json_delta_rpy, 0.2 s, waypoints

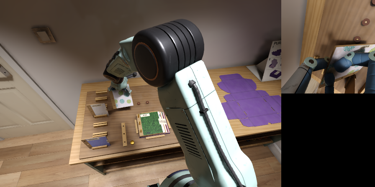R 584 234 163, 44 -5 -90, -87 24 -44, 21, tips 0 17 130, 16 12 107, -15 12 106. Base. Head -9 52. Camera 43 199 765, 61 -9 -78, -15 -99 0

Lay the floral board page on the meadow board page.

{"arm": {"position": {"x": -29.0, "y": -32.4, "z": -7.7}, "rotation": {"roll": -0.2, "pitch": 9.6, "yaw": -1.0}, "grip": 0.20, "thumb": {"thumb_x": 0.0, "thumb_y": 12.5, "thumb_z": -18.2}, "index": {"index_x": 1.3, "index_y": -2.2, "index_z": 2.0}, "middle": {"middle_x": -1.1, "middle_y": -2.6, "middle_z": 1.9}}, "base": {"forward": 0.1, "left": 0.0, "turn_left": 0.0}}
